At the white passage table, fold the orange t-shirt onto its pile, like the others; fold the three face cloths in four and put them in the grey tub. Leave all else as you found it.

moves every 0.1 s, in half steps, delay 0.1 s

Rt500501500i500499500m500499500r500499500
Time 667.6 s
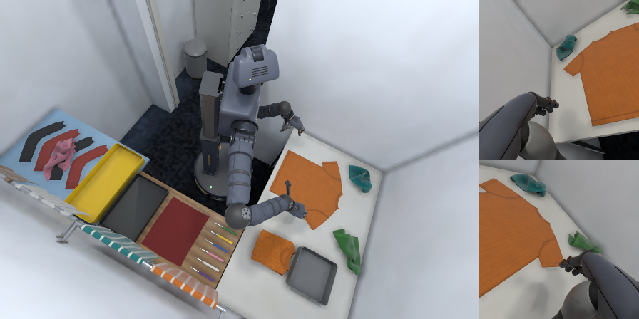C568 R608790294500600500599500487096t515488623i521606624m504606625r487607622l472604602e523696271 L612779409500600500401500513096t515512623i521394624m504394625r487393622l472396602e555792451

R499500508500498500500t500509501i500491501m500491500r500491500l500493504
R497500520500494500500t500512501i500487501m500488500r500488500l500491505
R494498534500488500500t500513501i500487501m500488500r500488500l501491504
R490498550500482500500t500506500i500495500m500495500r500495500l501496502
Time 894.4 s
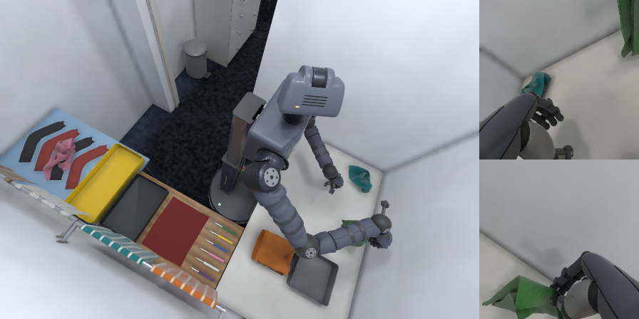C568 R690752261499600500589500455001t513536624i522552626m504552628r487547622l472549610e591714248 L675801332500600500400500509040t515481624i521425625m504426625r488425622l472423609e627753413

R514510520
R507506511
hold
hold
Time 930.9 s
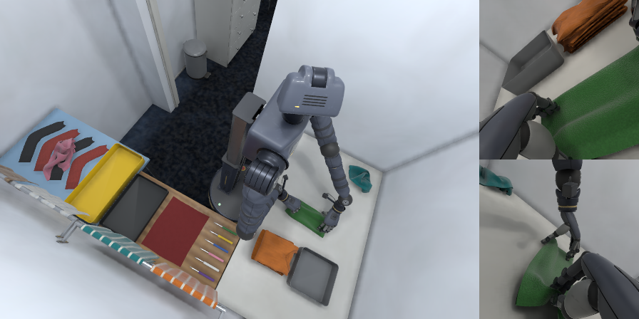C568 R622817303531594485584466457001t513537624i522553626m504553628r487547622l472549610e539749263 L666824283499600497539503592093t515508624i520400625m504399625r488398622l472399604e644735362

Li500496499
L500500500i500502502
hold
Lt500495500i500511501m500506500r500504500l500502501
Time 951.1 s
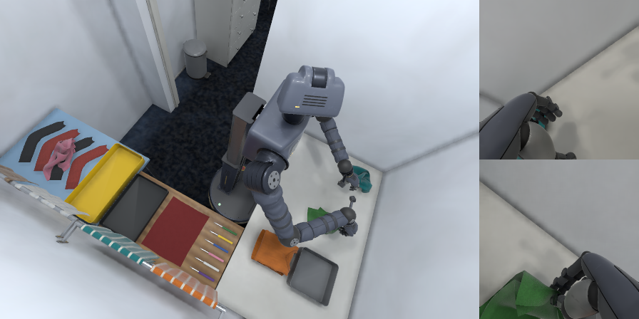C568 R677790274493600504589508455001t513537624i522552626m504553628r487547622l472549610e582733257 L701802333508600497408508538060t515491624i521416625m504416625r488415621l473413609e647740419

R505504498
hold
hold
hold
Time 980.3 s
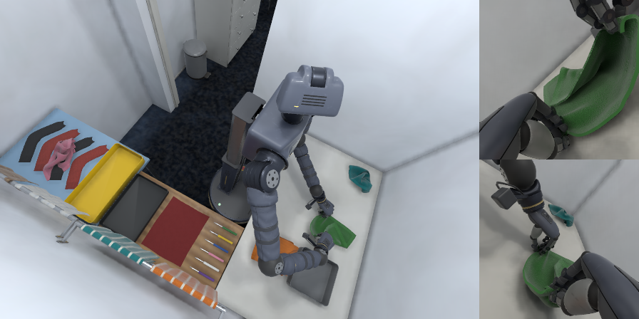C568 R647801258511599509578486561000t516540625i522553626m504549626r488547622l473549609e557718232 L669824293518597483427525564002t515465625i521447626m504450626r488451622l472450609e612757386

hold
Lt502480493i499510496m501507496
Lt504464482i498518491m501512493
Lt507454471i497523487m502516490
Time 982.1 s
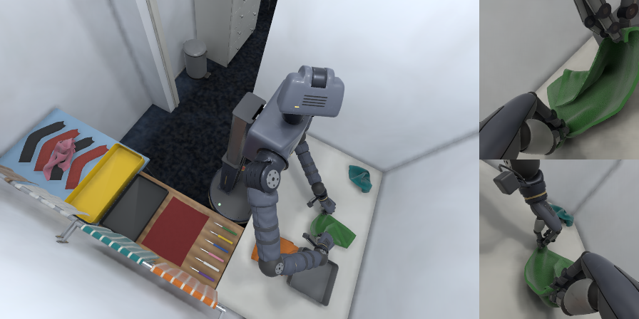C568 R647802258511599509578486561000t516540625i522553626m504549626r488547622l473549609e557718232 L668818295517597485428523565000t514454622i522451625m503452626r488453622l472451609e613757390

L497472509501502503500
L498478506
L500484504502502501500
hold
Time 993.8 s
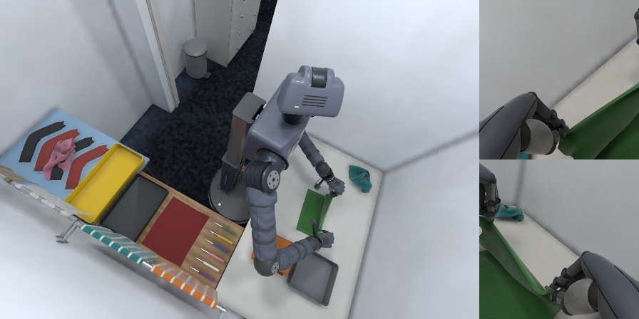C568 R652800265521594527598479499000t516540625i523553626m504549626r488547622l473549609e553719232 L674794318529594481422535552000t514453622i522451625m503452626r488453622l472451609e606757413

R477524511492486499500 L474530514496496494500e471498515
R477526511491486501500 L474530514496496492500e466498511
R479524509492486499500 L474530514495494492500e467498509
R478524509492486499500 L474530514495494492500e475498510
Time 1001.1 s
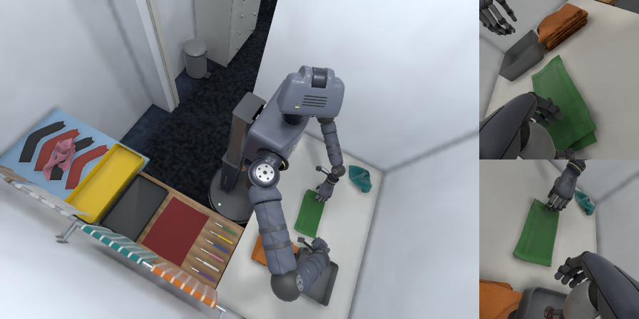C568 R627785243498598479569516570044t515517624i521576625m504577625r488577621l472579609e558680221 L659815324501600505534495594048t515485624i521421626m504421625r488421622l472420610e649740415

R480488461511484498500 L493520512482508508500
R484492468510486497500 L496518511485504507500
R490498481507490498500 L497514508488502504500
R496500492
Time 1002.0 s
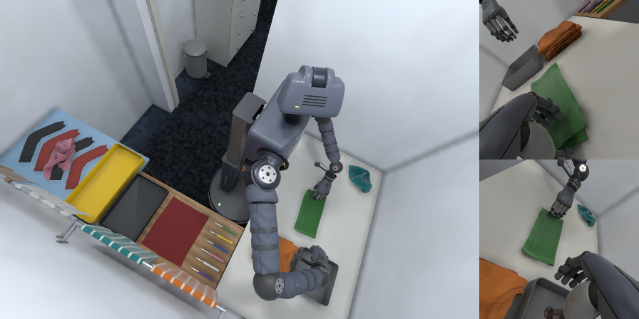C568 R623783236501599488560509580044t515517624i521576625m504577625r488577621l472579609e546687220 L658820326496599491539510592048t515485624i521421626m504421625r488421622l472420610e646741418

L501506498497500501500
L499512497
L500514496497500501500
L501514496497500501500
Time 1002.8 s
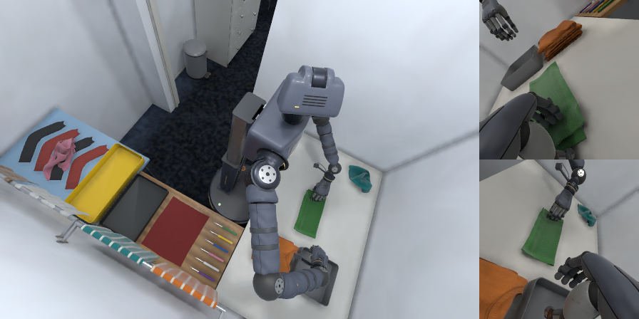C568 R623783236501599488560509580044t515517624i521576625m504577625r488577621l472579609e546687220 L658824325494599488539513591049t515486624i521422626m504421625r488421622l472420610e644743415

Lt499498500
hold
hold
L500506500497500501500t499494500i500506500m500505500r500505500l500504500
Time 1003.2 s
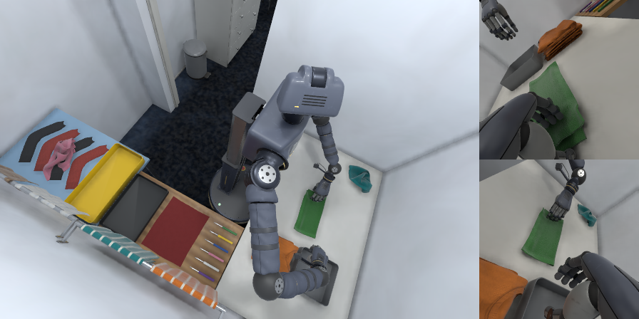C568 R623783236502599488560509580044t515517624i521576625m504577625r488577621l472579609e546687220 L658824325495599488539513591050t515486624i521422626m504421625r488421622l472420610e644743415

L499506497496500500500
L498506495495500502500i500506500m500505500r500505500l500504500
L496506494i500506500m500505500r500505500l500504500
R501500498 L495506496495500502500t500495500i500506500m500505500r500505500l500504500
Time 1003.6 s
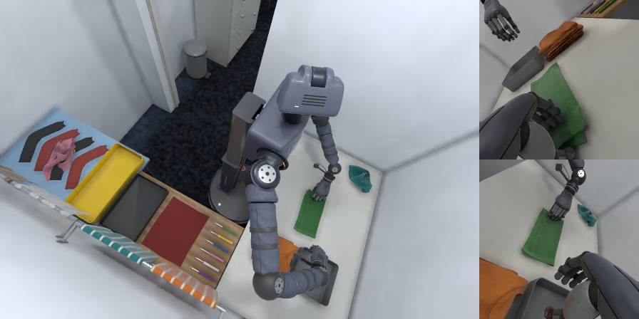C568 R623783236502599488560509580044t515517624i521576625m504577625r488577621l472579609e546687220 L658824324494599486538515591042t515484624i521428626m504427625r488427622l472424610e644744415

L495508496t500495500i500507500m500505500r500505500l501504500
L495508496495500502500i500507500m500505500r500505500l501505500
L495508496495500502500t500495500i500507499m500505500r500505500l500505500
L495508496494502504500t500494500i500507499m500505500r500505500l500505500
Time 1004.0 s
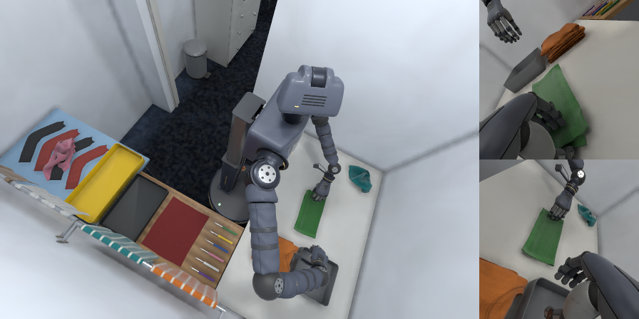C568 R623783236502599488560509580044t515517624i521576625m504577625r488577621l472579609e546687220 L658824323493598484538518591032t515482624i521436626m504433625r488434622l473430610e643744414

L496508494492502504500t500494500i500506500m500505500r500505500l500506500
L496508494492500504500t500494500i500505500m500505500r500505500l500506500
L495510496492500504500t500493500i500505500m500505500r500505500l500506500
L493510495492500504500t500493500i500506500m500506500r500505500l500506500
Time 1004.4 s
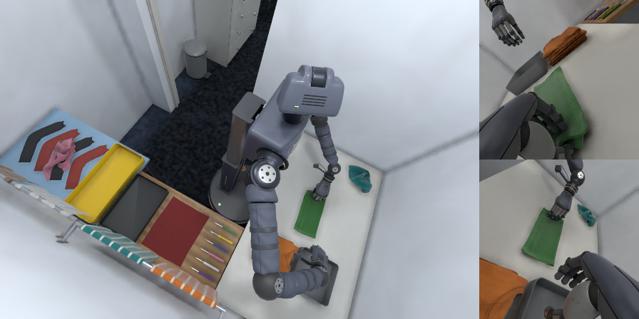C568 R623783236502599488560509580044t515517624i521576625m504577625r488577621l472579609e546687220 L657823322491598480538522590022t515478625i521443626m504439626r488440622l472437610e642745414

L493510495t500493500i500506500m500506500r500505500l500506500
L493510495497500503500t500493500i500507499m500506500r500505500l500506500
L494510493t500493500i500506499m500506500r500505500l500506500
Lt500492499m500506499r500505500l500506499
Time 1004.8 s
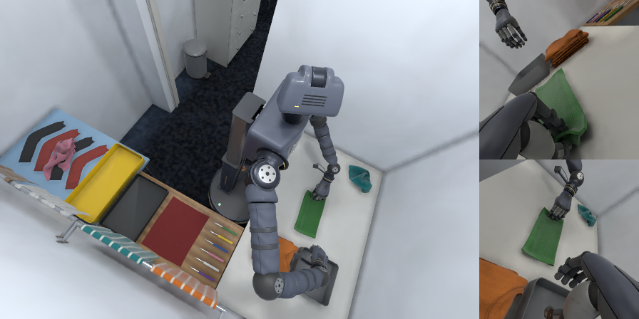C568 R623783236501599488560509580044t515517624i521576625m504577625r488577621l472579609e546687220 L657824321490597477538525589010t515473625i521450626m504446626r488446622l472445610e641746413

L493510495t500492500m500507499r500506500l501505499
L495508496t501488497i499504498m501504498
Lt503471489i498515493m501508495
Lt506456477i497524488m502513492
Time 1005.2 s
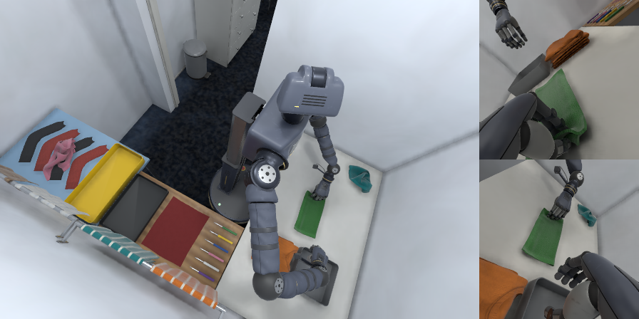C568 R623783236501599488560509579044t515517624i521576625m504577625r488577621l472579609e546687220 L657824321490597477538525589004t515469625i521450625m504450626r487452622l473451609e641746413

Lt507453473i497527485m501514492
Lt508454474
Li497527485m502513493
hold
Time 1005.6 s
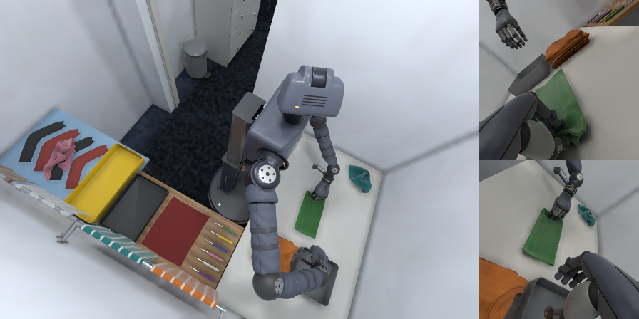C568 R623783235501599488560509579044t515517624i521576625m504577625r488577621l472579609e546687220 L657824320490597476538526589001t515467624i522451625m505452625r488453622l473451609e640746412

Lt507454474m500514493
Lt507453473
hold
Lm501514492
L496502500
L496496499503500499500
L497488497
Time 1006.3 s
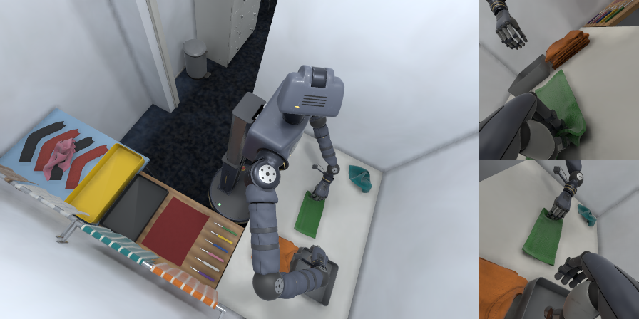C568 R623783235501599488560509579044t515517624i521576625m504577625r488577621l472579609e546687220 L656824320490597476538526589000t515467624i521451625m504452625r488453622l473451609e640746412

L496482494505500498500
L496476492507500498500
L499470491507500498500
L496472492505500498500
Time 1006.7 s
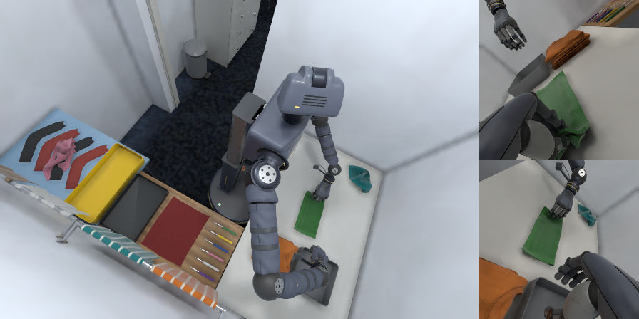C568 R623783235501599488560509580044t515517624i521576625m504577625r488577621l472579609e546687220 L656819319491598480538521590000t515466624i521451625m503453625r488453622l473451609e642745414

L496478494505500498500
L498484495e516488504
L500488496503500499500e513490500
L501492498
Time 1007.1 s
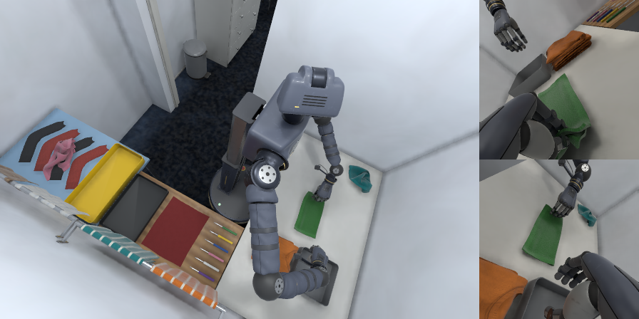C568 R623783235501599488560509580044t515517624i521576625m504577625r488577621l472579609e546687220 L655815318493598484538518591000t515466624i521451625m503453625r488453622l473451609e646742415

hold
hold
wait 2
L497496497503500499500
L496488494
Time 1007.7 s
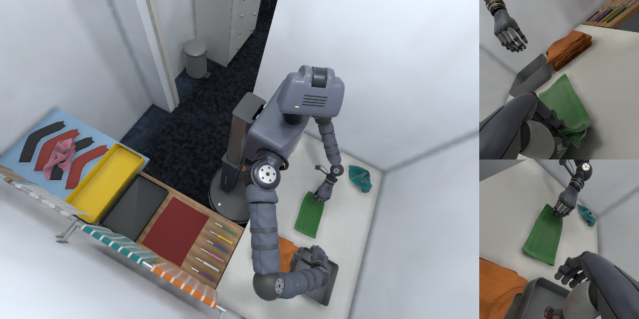C568 R623783235501599488560509579044t515517624i521576625m504577625r488577621l472579609e546687220 L655814318493598484538517591000t515466624i521451625m503453625r488453622l473451609e646742415

L495480490505500498500
L493474485510500495500
L491470479513500494500
L490468475513500494500
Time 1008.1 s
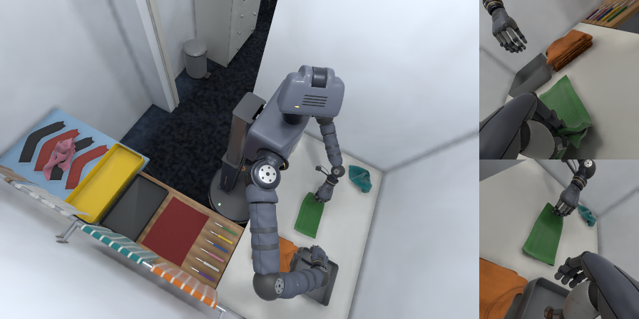C568 R623783235501599488560509580044t515517624i521576625m504577625r488577621l472579609e546687220 L654810316495599489538512592000t515466624i521451625m503453625r488453622l473451609e648740414

L487470472515502495500t507453473
L488470470515500495500
L488472470515500495500
L486472467515500493500
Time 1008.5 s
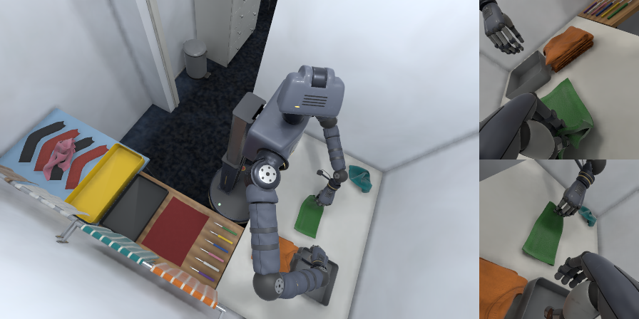C568 R623783235501599488560509580044t515517624i521576625m504577625r488577621l472579609e546687220 L652803310499600500539501592000t515466624i521451625m503453625r488453622l473451609e652739407

L485474467515500493500
L485476467515500493500
L485482465515500493500
L484486462515502493500
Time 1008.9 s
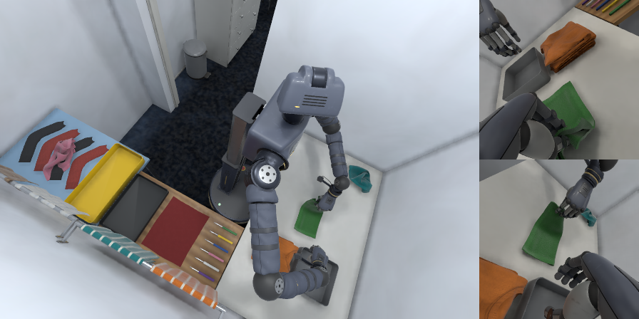C568 R623783235501599488560509580044t515517624i521576625m504577625r488577621l472579609e546687220 L649798303504599511538488592000t514466624i521451625m503453625r488453622l473451609e654737397

L483494460515502493500
L483502460513500494500
L482508461513500494500
L484512462510500495500
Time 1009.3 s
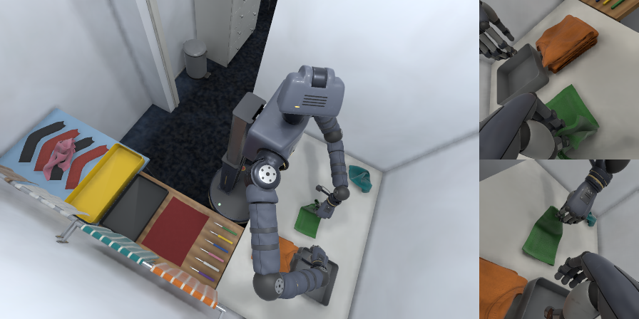C568 R623783235501599488560509580044t515517624i521576625m504577625r488577621l472579609e546687220 L646796295509597522538476589000t514466624i522451625m503453625r488453622l473451609e653736383

L486516467510500495500
L488516474508500496500
L492512482505500498500
L495510490503500497500
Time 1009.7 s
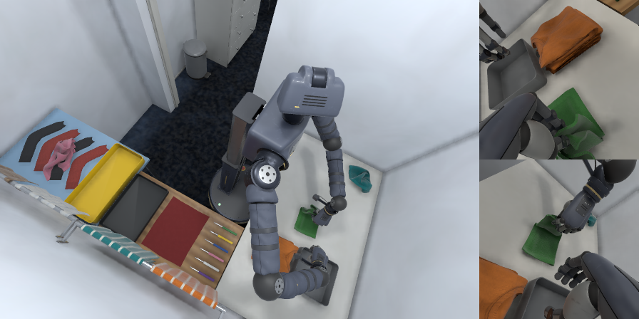C568 R623783235501599488560509580044t515517624i521576625m504577625r488577621l472579609e546687220 L643799288512595530537468587000t514466624i522451625m503453625r488453622l473451609e650735371

L498506495
hold
hold
hold
hold
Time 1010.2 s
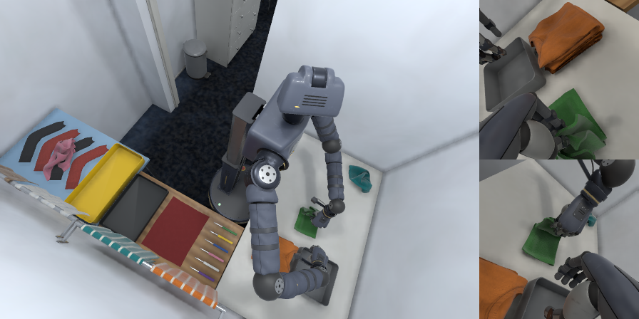C568 R623783235501599488560509580044t515517624i521576625m504577625r488577621l472579609e546687220 L642801286514594531537466586000t514466624i522451625m503453625r488453622l473451609e648735369

hold
L499502497
L496506492
L493510485
L490512481
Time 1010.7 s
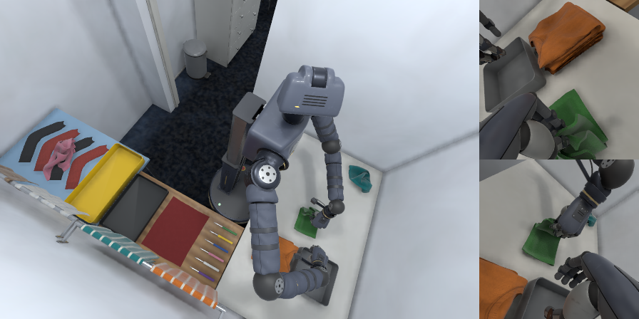C568 R623783235501599488560509580044t515517624i521576625m504577625r488577621l472579609e546687220 L642802285513594531537466587000t514466624i522451625m503453625r488453622l473451609e648735368

L487516478
L487520476e490490471
L486522475e495484466
L487522476e495482466
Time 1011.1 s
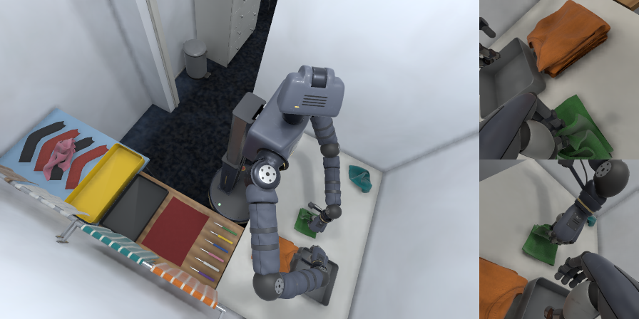C568 R623783235501599488560509580044t515517624i521576625m504577625r488577621l472579609e546687220 L639806280513594532537466586000t514466624i522451625m503453625r488453622l473451609e645734362

L489522479497500501500e492486469
L491524479497500503500e491488473
L490526481495500502500e488490474
L492526482e480496478
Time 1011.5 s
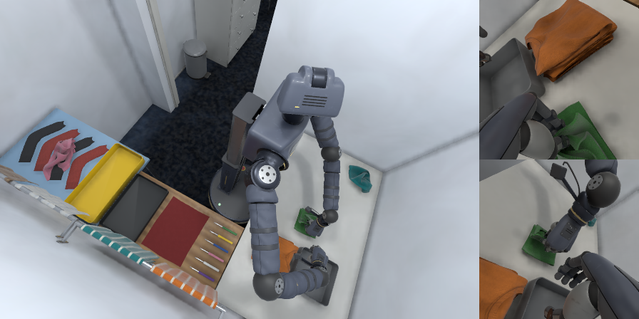C568 R623783235501599488560509580044t515517624i521576625m504577625r488577621l472579609e546687220 L636811275512595530537467587000t514466624i522451625m503453625r488453622l473451609e643731355

L493524485496500500500
L492522488
L495518492497500501500
L496512494497500501500
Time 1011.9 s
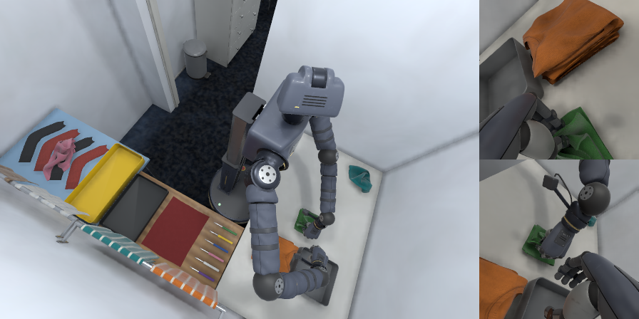C568 R623783235501599488560509580044t515517624i521576625m504577625r488577621l472579609e546687220 L635817272512595528537470588000t514466624i522451625m503453625r488453622l473451609e638731351

hold
hold
L500500500
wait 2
Lt507454474
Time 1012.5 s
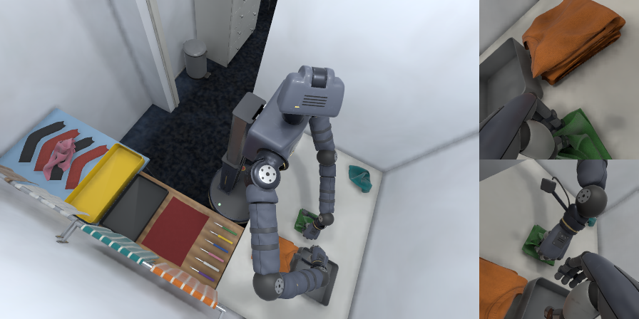C568 R623783235501599488560509580044t515517624i521576625m504577625r488577621l472579609e546687220 L634818271511596527537471588000t514466624i522451625m503453625r488453622l473451609e637731350

Lt505464483i498517491m501505495r499495500l498495501
Lt502489496i499497499m501490500r500489500l498486501
L500498500t501507500i500484501m500485500r499477502l500480501
Lt501511501i500483500m501483500r500484500l501485500
Lt501514501i500484499m501486500l501492499
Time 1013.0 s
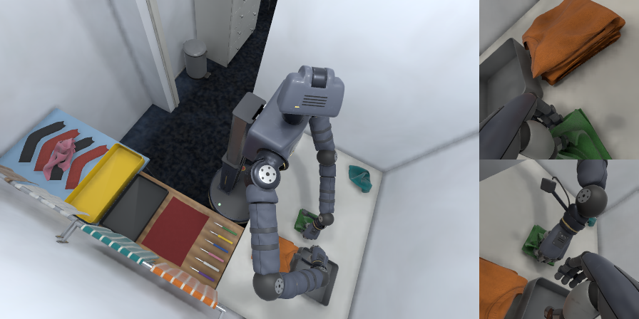C568 R623783235501599488560509580044t515517624i521576625m504577625r488577621l472579609e546687220 L634818271511596527537471588011t515467624i521440626m504440625r487436623l471434610e637731350

Lt500506500i500494499m501493500r501498499l501497499
Lt500501500i500499500m500499500
Li500502500
hold
hold
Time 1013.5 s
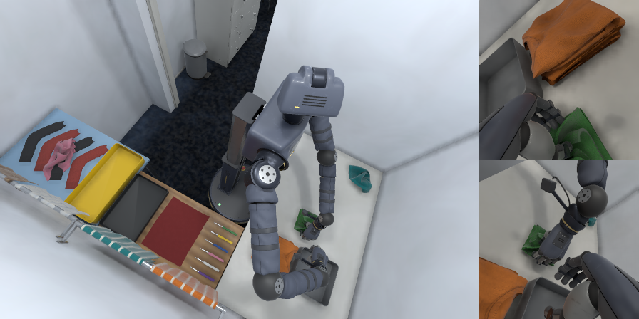C568 R623783235501599488560509580044t515517624i521576625m504577625r488577621l472579609e546687220 L634818271511596527537471588028t515475625i521431625m504432625r488432622l473429609e637731350

hold
L500498500
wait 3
L497488501
L497474501497498501500
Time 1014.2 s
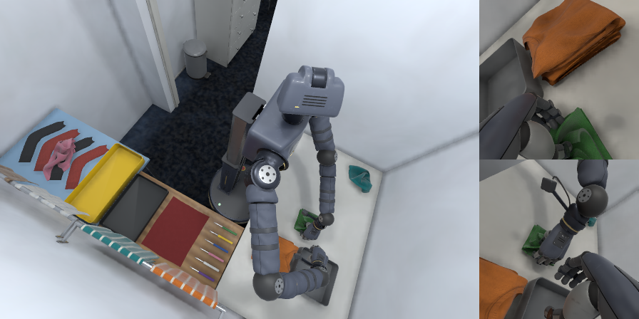C568 R623783235501599488560509580044t515517624i521576625m504577625r488577621l472579609e546687220 L634817271511596527537471588028t515475625i521431625m504432625r488432622l473429609e637731350

L497458501
L497448501497496501500
L499450502495488502500
L505460504493480502500
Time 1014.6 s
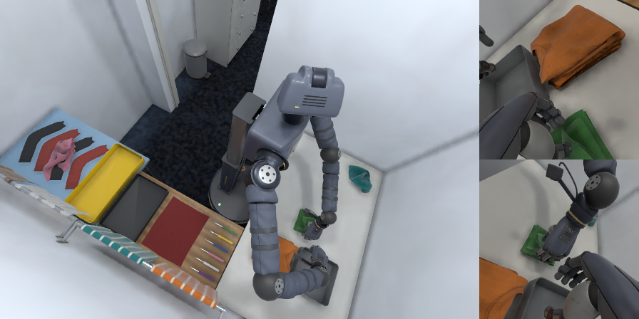C568 R623783235501599488560509580044t515517624i521576625m504577625r488577621l472579609e546687220 L633809271510596525536473589028t515475625i521431625m504432625r488432622l473429609e643730354

L510472508491476501500
L517484513489472500500e524506539
L525492520489470500500
L531492524492468499500
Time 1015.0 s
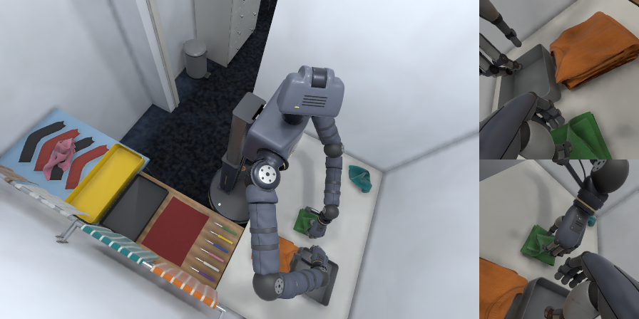C568 R623783235501599488560509580044t515517624i521576625m504577625r488577621l472579609e546687220 L635802272506598520519479596028t515475625i521431625m504432625r488432622l473429609e648731362

L538492529492468499500
L542492530490470498500
L545494534489470500500
L549494535491468501500
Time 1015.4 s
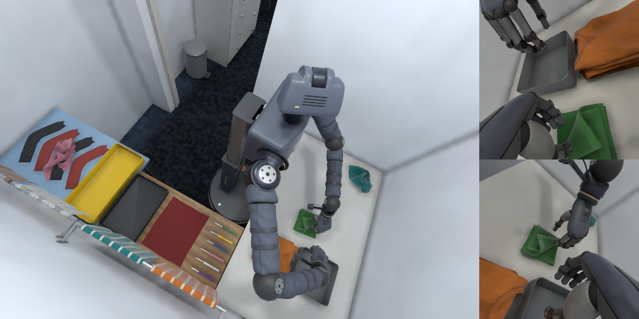C568 R623783235501599488560509580044t515517624i521576625m504577625r488577621l472579609e546687220 L644801278502599514496487599028t515475625i521431625m504432625r488432622l473429609e652734373

L552496538492468499500
L551496540490470498500
L551496540490470498500
L551498540492470499500e502506548
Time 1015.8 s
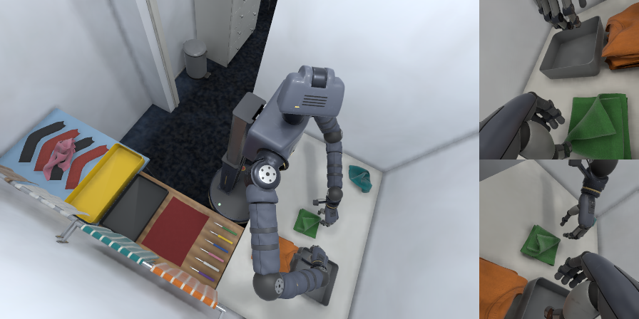C568 R623783235501599488560509580044t515517624i521576625m504577625r488577621l472579609e546687220 L655799286500600506472494596028t515475625i521431625m504432625r488432622l473429609e653737386

L547500539492470499500e499506544
L546500538491468497500e493510542
L544502542494468493500
L546500543495470492500
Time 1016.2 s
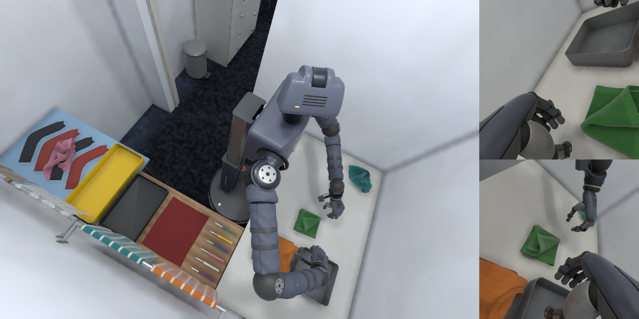C568 R623783235501599488560509580044t515517624i521576625m504577625r488577621l472579609e546687220 L665799295501600499450501586028t515475625i521431625m504432625r488432622l473429609e653739396

L548500543495470492500
L549502546495468492500
L550502548495468492500
L552502551495470492500
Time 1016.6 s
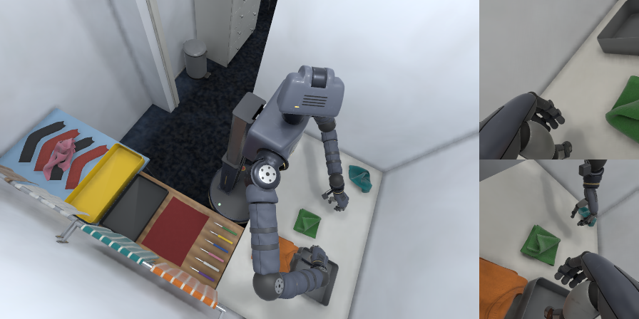C568 R623783235501599488560509580044t515517624i521576625m504577625r488577621l472579609e546687220 L676799304507600496431508572028t515475625i521431625m504432625r488432622l473429609e649741404

L551504553495470492500
L553504554495470492500e492502527
L553504554494470493500e495500524
L555504554496470494500e492500523
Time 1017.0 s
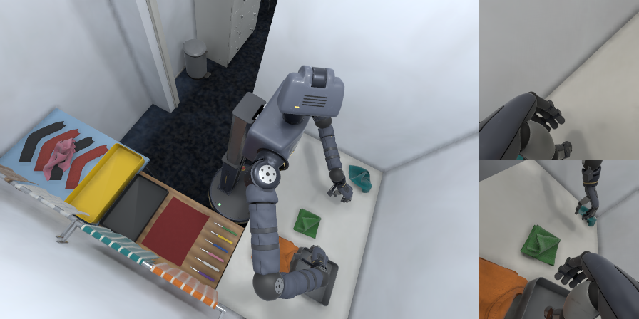C568 R623783235501599488560509580044t515517624i521576625m504577625r488577621l472579609e546687220 L688800316514599494417516553028t515475625i521431625m504432625r488432622l473429609e647742411

L553506554496472492500e489502517
L551506553495472492500e492502516
L546506549496476494500
L540504541498480495500
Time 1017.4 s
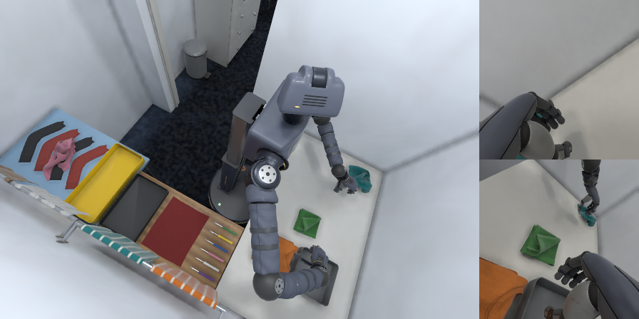C568 R623783235501599488560509579044t515517624i521576625m504577625r488577621l472579609e546687220 L700801328521598494408522533028t515475625i521431625m504432625r488432622l473429609e645743416

L531502531498484495500
L520504522499490497500
L511502510499494497500
hold
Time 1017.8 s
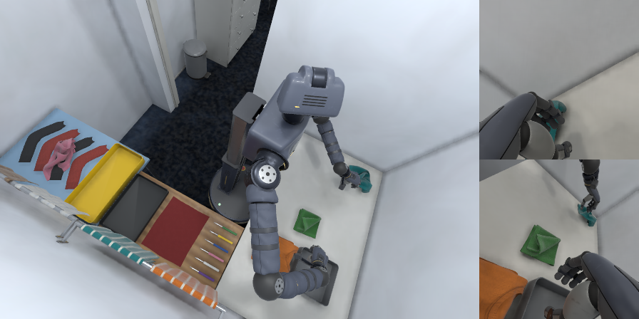C568 R623783235501599488560509580044t515517624i521576625m504577625r488577621l472579609e546687220 L707802335524597495406525521028t515475625i521431625m504432625r488432622l473429609e644743417

L498498499500500500500
hold
L500500500
R501500503
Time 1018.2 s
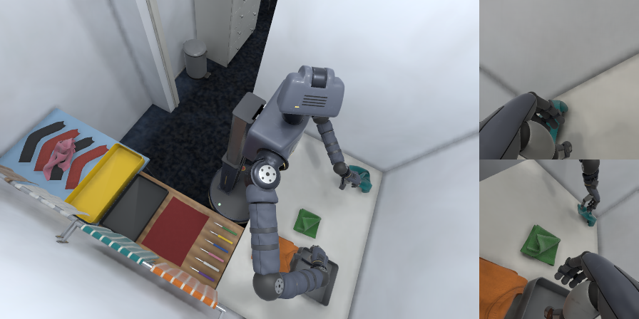C568 R623783235501599488560509580044t515517624i521576625m504577625r488577621l472579609e546687220 L708802336525597495405526520028t515475625i521431625m504432625r488432622l473429609e644743417

R503500510500504500500
R506502517502508501500
R512504530501512503500
R517506540501516503500
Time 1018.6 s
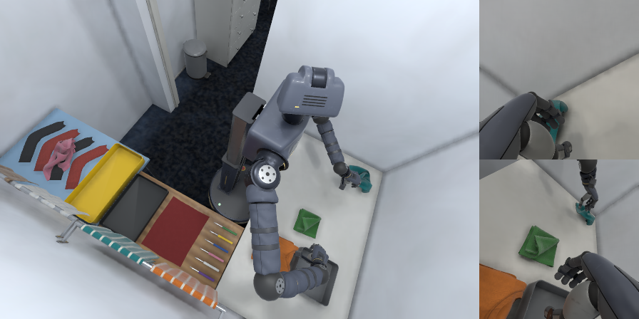C568 R624783238500599488563509577044t515517624i521576625m504577625r488577621l472579609e547687220 L708802336525597495405526520028t515475625i521431625m504432625r488432622l473429609e644743417

R522508549501520503500e535488502
R523512553500522504500e545486504
R522514557502524505500e545494506
R522516557503526503500e540506508
